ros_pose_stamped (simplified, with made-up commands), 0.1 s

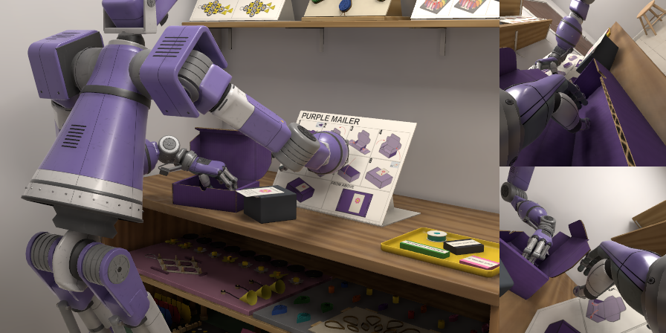R 561 -133 125, 28 70 -65, -5 69 72, 31, tips 15 24 125, 24 70 125, 7 70 125, -10 40 66. L 462 -8 24, 35 -33 -88, -11 92 -39, 27, tips 14 -28 123, 24 -70 126, 6 -70 125, -10 -40 66. Base. Camera -1251 -1174 524, 83 52 -19, 53 -85 0
right_pose: {position: {x: 0.5615, y: -0.1328, z: 0.1250}, orientation: {x: 0.031, y: 0.909, z: 0.391, w: 0.141}}
right_gripper: {position: 0.0312}
right_thumb: {thumb_x: 0.0147, thumb_y: 0.0238, thumb_z: 0.1248}
right_index: {index_x: 0.0241, index_y: 0.0701, index_z: 0.1250}
right_middle: {middle_x: 0.0066, middle_y: 0.0697, middle_z: 0.1247}
right_ring: {ring_x: -0.0099, ring_y: 0.0401, ring_z: 0.0657}
left_pose: {position: {x: 0.4624, y: -0.0077, z: 0.0244}, orientation: {x: -0.090, y: 0.965, z: -0.185, w: 0.162}}
left_gripper: {position: 0.0274}
left_thumb: {thumb_x: 0.0137, thumb_y: -0.0277, thumb_z: 0.1235}
left_index: {index_x: 0.0239, index_y: -0.0700, index_z: 0.1257}
left_middle: {middle_x: 0.0059, middle_y: -0.0701, middle_z: 0.1251}
left_ring: {ring_x: -0.0099, ring_y: -0.0405, ring_z: 0.0658}
base: {forward: 0.0000, left: 0.0000, turn_left: 0.000}

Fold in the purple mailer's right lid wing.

right_pose: {position: {x: 0.5396, y: -0.1350, z: 0.1241}, orientation: {x: 0.035, y: 0.907, z: 0.391, w: 0.154}}
right_thumb: {thumb_x: 0.0146, thumb_y: 0.0240, thumb_z: 0.1248}
right_middle: {middle_x: 0.0066, middle_y: 0.0698, middle_z: 0.1248}
right_ring: {ring_x: -0.0099, ring_y: 0.0403, ring_z: 0.0653}
left_pose: {position: {x: 0.4607, y: -0.0080, z: 0.0142}, orientation: {x: -0.090, y: 0.966, z: -0.186, w: 0.156}}
left_gripper: {position: 0.0450}
left_thumb: {thumb_x: 0.0217, thumb_y: -0.0097, thumb_z: 0.1255}
left_index: {index_x: 0.0237, index_y: -0.0708, index_z: 0.1256}
left_ring: {ring_x: -0.0099, ring_y: -0.0405, ring_z: 0.0659}
base: {forward: 0.0000, left: 0.0001, turn_left: 0.000}
